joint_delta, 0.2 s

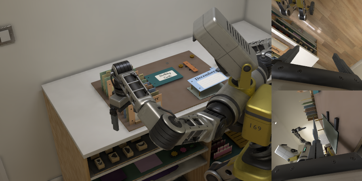R joints 93 96 -124 93 -5 86 -29, 299 -346 71, 8 99 -7, -3 -7 -100, 1. L joints 1 119 22 110 126 -99 28, 323 360 245, 0 0 -100, 0 100 0, 110. Torso joints 311. Base. Camera -407 1191 1172, 51 -63 -59, -80 -60 -5

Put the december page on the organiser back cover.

R491490491491505499483499 B500500500
